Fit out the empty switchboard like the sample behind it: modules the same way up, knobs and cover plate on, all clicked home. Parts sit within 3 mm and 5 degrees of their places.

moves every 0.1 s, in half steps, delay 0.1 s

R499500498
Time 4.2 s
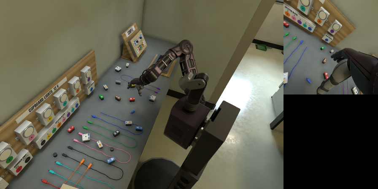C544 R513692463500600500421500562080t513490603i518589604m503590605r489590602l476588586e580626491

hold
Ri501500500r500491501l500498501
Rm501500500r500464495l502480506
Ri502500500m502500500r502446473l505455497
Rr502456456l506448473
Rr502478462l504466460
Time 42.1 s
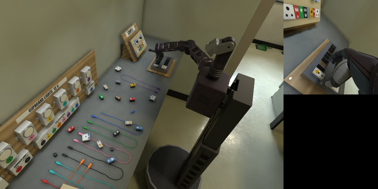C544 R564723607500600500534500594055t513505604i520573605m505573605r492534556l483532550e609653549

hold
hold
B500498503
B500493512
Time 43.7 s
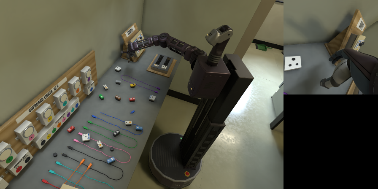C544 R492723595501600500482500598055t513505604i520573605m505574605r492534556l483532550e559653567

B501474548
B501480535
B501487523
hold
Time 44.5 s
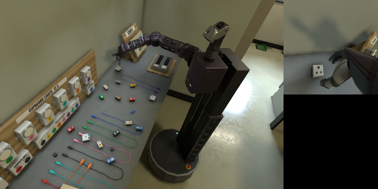C544 R477722586501600500471500596055t513505604i520573605m505574605r492534556l483532550e548653567

hold
hold
hold
R501500502500484500500
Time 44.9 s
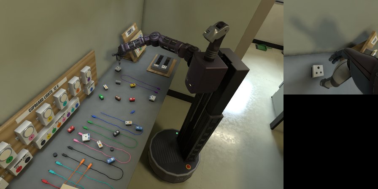C544 R477723587501600500471500596055t513505604i520573605m505574605r492534556l483532550e548653567

R500506508500464500500
R499512514500440502500
R496516518500422502500
R496528516500428502500
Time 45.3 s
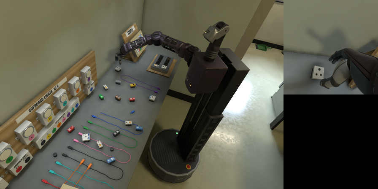C544 R476726590500600500432500573055t513505604i520573605m505574605r492534556l483532550e554654574

R499538512500446502500
R499540506500470500500
R500532502
R501520496
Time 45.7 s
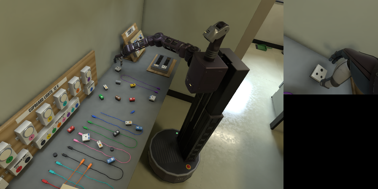C544 R475733591501600500419501559055t513505604i520573605m505574605r492534556l483532550e555658574

hold
R502498499
hold
hold
R502508499500498502500
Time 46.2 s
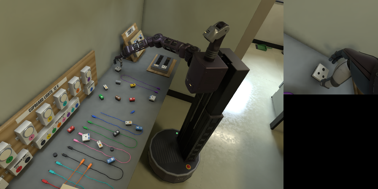C544 R476734591500600500419500559055t513505604i520573605m505574605r492534556l483532550e555659574

R502520499500494502500e493510494
R502534499502494500500e489514485
R502540499502494500500
R502536499
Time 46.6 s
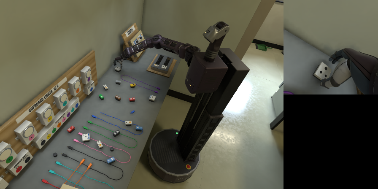C544 R476742592500600500417500555055t513505604i520573605m505574605r492534556l483532550e553662572

R502524499t500507500i500493500m500494500
R502512499t500513500i500487500m500488500
Rm500488500
R502500499t500502500i500499500m500499500
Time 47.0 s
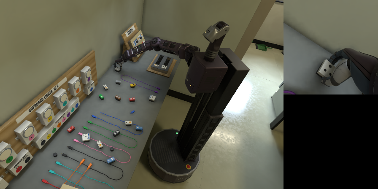C544 R475744592500600500417500555040t513512605i520565605m505565605r492534556l483532550e552664570

Rt500506499i500499499m500501499r500500498l500501499
R503500497t501511498i499497499m500499498l500500498
Rt501512498m500496499r500500497
R502500499t501511498i499492499m500493499l500500498
Rt501511499r500500498l501500498
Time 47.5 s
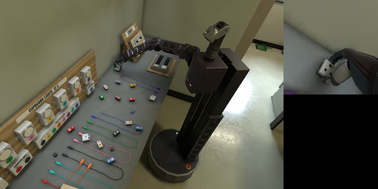C544 R476744591500600500417500555040t513514604i520566605m505567605r492534553l482533548e552665570

Rr500500498
R503492497r500500498l501500498
R503478497
R502452499t501512498m500495499r500500498l500500498
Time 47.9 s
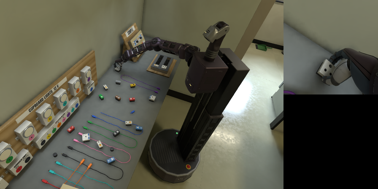C544 R475744591500600500417500555039t513513605i520565605m505565605r492534551l483533546e553663571

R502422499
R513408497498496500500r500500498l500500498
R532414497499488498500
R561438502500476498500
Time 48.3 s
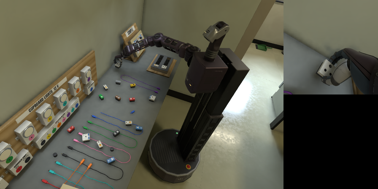C544 R477729591500600500416500554039t513513604i520565605m505565605r492533549l483533544e560654579

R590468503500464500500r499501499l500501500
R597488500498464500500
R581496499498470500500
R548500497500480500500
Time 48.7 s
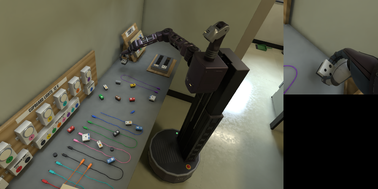C544 R493722592500600500406500534039t513513604i520565605m505565605r491534548l482534544e579652590

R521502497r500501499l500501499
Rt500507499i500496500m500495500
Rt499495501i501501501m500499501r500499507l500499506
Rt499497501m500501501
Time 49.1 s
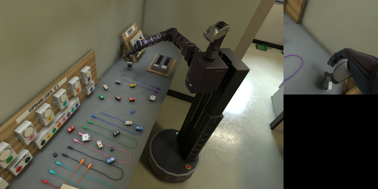C544 R497723592500600500404500528020t514526603i519557604m505559604r492535548l482535543e582652591

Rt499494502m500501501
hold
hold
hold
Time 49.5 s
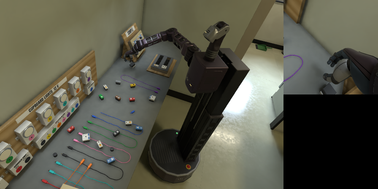C544 R498723592500600500404500528027t512520605i520559605m505560605r491533555l482533549e582652591

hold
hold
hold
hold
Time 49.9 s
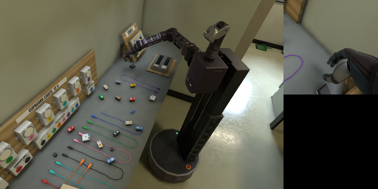C544 R498723592500600500404500528027t512519605i520559605m505560605r491533555l482533549e582652591

B503505492
B509513478
B516523460
B522531446
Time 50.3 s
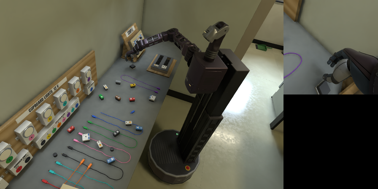C544 R502723595500600500406500534027t512519605i520560605m505560605r491533555l482533549e586652588

B527537436
B529539433
B529539432
B526535437
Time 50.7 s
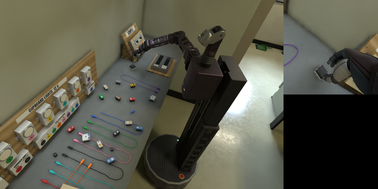C544 R517722600500600500414500551027t512519605i520560605m505560605r491533555l482533549e598652577

B522530446
B517523459
B510514475
hold
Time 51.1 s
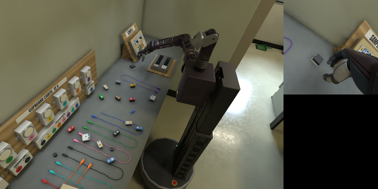C544 R527723602500600500422500562027t512519605i520560605m505560605r491533555l482533549e604652569

hold
hold
hold
hold
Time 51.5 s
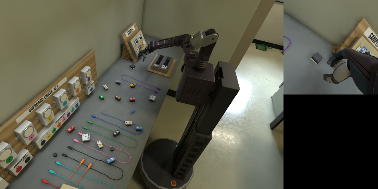C544 R527723603500600500422500562027t512519605i520560605m505560605r491533555l482533549e605652569

hold
hold
hold
R486500499513502491500t500491500i500509500m500509500
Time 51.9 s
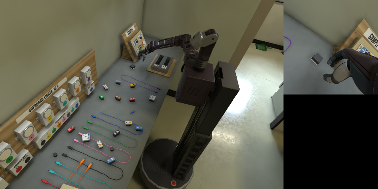C544 R527723602500600500422500562027t512519605i520560605m505560605r491533555l482533549e605652569

R467502498528504478500t500484500i500516500m500516500
R443506499546506462500
R425508503560508448500
R419514505565510443500i500503500
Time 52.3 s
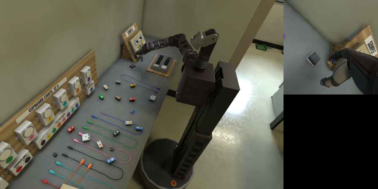C544 R518724604524593527424501565057t512505605i520575605m505575605r491533555l482533549e586653568

R427522503560508448500
R453538499541506467500e380540443
R478554497521502482500
R496564499508500492500
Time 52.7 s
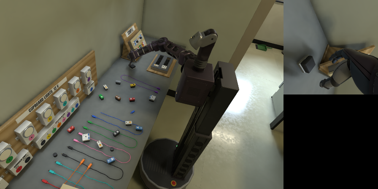C544 R508731605548572550427500569059t512503605i520576605m505576605r491533555l482533549e560660557

R500568498
R500562498502500500500
R500550498
R501538496
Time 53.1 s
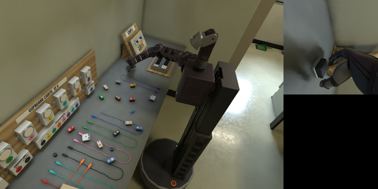C544 R508743606549570551427500569059t512503605i520576605m505576605r491533555l482533549e556670552

R501526496
R502516499
R502510499
hold
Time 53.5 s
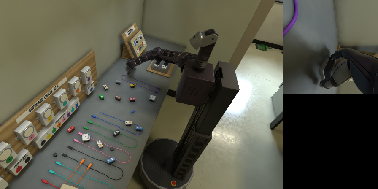C544 R508748605549571552427500569059t512503605i520576605m505576605r491533555l482533549e554674549

R500500498
hold
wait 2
Rt500511500i500488500m500488500
hold
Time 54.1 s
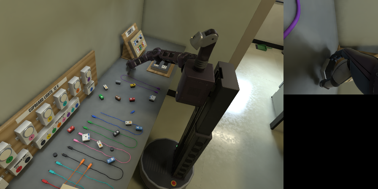C544 R508748605548571552427500569059t512503605i519575605m505575605r491533555l482533549e554675549

Rt500511500i500488500m500488500
Rt500509500i501495500m500495500
Rt500498500i501500500
Rt501503499i500498500m500498499
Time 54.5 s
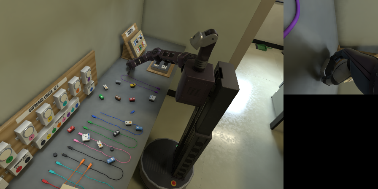C544 R508748606548571552427500569040t512513605i519567605m505564606r491533555l482533549e554675549

Rt501507498i500495499m500496498r500501498l501500498
Rt501512498i500494499m500495498r500500497
hold
Rt500512498i500493499m500494499r500500498l500500498
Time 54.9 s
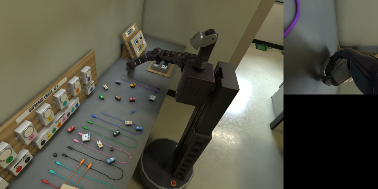C544 R508748606548571552427500569038t513513604i519566605m505563605r492534553l482533548e554675549

Rr500500498
Rr500500498l500500498
Rr500500498
R502498499
R502490499r500501498l500501498
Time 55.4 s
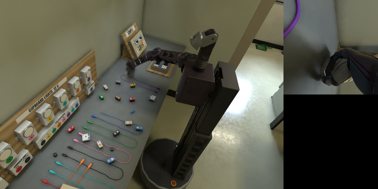C544 R508748605548571552427500569038t512514604i519566605m505563605r492533550l482533545e554675549

R502480499
R502466499t500507500i500495500m500495500r500501498
R503456497498500501500m500495499l500501499
R505454495487500509500r500501499e527454535
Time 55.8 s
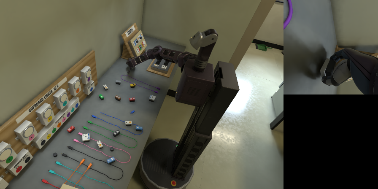C544 R508743605548571551427500569038t512512605i520565605m506562605r492534548l482534544e557670553

R508460492476500521500t501509499m500497499e543450543
R514468485458502539500e580450554
R518476477441502556500e603460558
R518482476434500562500t501511498i499495499m499496499r500501499
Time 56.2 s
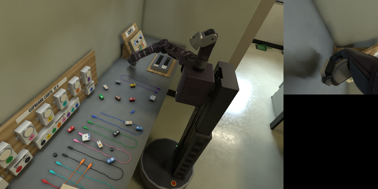C544 R509737602528592529428501569038t512513605i520565605m506563605r492535548l482535543e571660563

R518484476433500564500t501512498i499494499m499495499
R516486477441500556500t501513498
R513488480450500548500t501512498
R510494482455500543500m500494498
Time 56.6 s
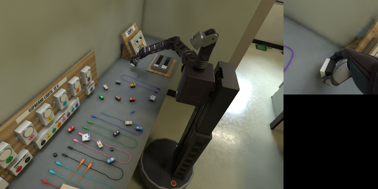C544 R511734596486598484427501568038t513513604i519565605m505563605r492536547l482535543e589658568

R510496486460502540500
R509496488465502535500e535534500
R509496488465502533500t501511499m500495499e538546495
R508496485468500531500t501510499i500495499m500496499e535550492
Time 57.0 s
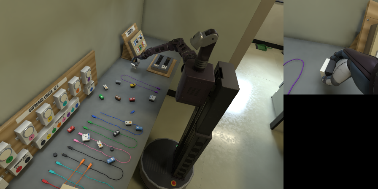C544 R512734593466587463427501569038t513513604i519565605m505562605r492536547l482535543e596663568

R505504487470500530500t501508499e521554489
R503518486473500526500t501510499e510562484
R504532491483500519500t501509499i500496500e500562482
R503540495e494558480
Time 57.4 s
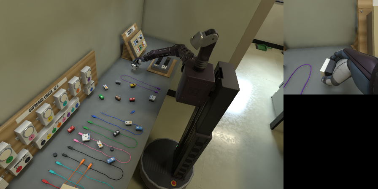C544 R513738591452571449427500568038t513513604i520565605m505563605r492536547l482535543e599674565

R500536498
R499528498
R499514498500502500500
hold
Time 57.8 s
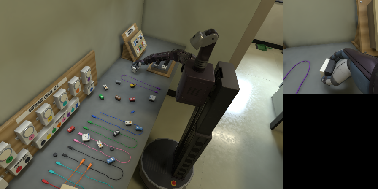C544 R513743591452571448427500569038t513513604i520565605m505563605r492536547l482535543e597681562

hold
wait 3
R499498498
hold
hold
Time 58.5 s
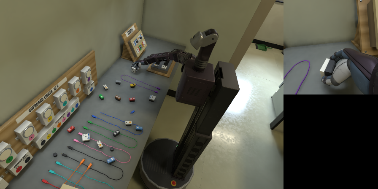C544 R513743591451571449428500569038t513513604i520565605m505563605r492536547l482535543e597681562

R500498498
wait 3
R500502498
R500506498
R500510498
R499508496e496518493
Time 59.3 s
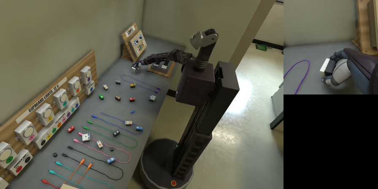C544 R513744591451571449428500569038t513513604i520565605m505563605r492536547l482535543e597682562

R499508496e496522491
R500506498
R500504498
R500498498t501510499i499495499
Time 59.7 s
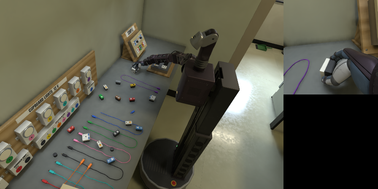C544 R513746591451571449428500569038t513513604i520565605m505563605r492536547l482535543e596685561

Rt501511499i499494499m500495499
hold
hold
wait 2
Rt500507499i499496500m500497499
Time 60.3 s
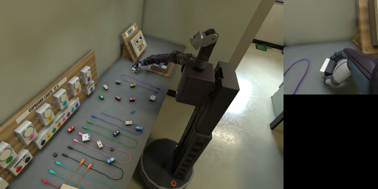C544 R513745591451571449428500569038t513513605i520565605m506562605r492536547l482535543e597684561

Rt500502500i500499500m500499500
Rt500499500i500501500m500501500
Rt500497500i500503500m500504500
Rt500495500i500506500m500507500
Rt500489500i500511500m500513500r500498502l500499503
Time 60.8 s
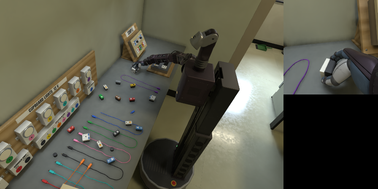C544 R513746591451571449428500569045t513510605i520568605m506566605r492536547l482535543e597684561

Rt500493500i500507500m500510500r500498505
Ri500504500r500499504l501498505
R500496498r500500503
R500490498r500500502l500500502
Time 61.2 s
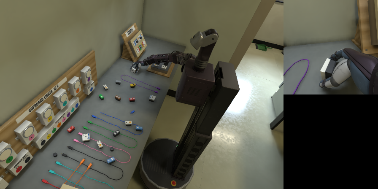C544 R513746591451571449428500569060t512503605i520575605m506576605r492534551l482533547e597684561

R500480498m499500500r500500504l500500502
R501466496503498497500t500505500i500498500m499497500r500500503
R499458496509498490500t500500499i500501500m499500500r500500503e519462517
R497460495519500480500t500504500i500498500m500497500r500500501e516446520
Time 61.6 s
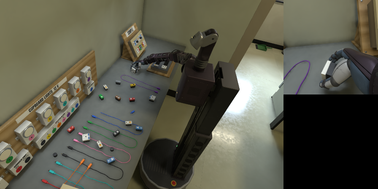C544 R513741591453572449427501569057t513505605i520575605m505575605r492534555l482533549e599679563

R495466495529500474500t501500500i500499500m500499500e501438523
R495470495532500471500t500501500
R497474493532500471500t500499500
R497476493532500469500
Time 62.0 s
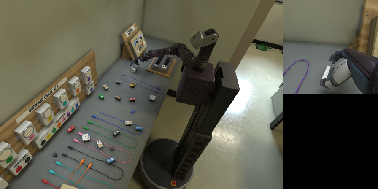C544 R512734591470590467427501568055t513505604i520574605m505574605r492534555l482533550e599666567

R497480493535500467500
R497480495537500466500
R495480495534500469500
R495482495531500472500
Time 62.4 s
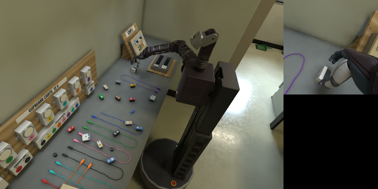C544 R513731591489599488427501569056t513505604i520574605m505574605r492534555l482533550e596664568

R497488497521500480500
R500494498
hold
hold
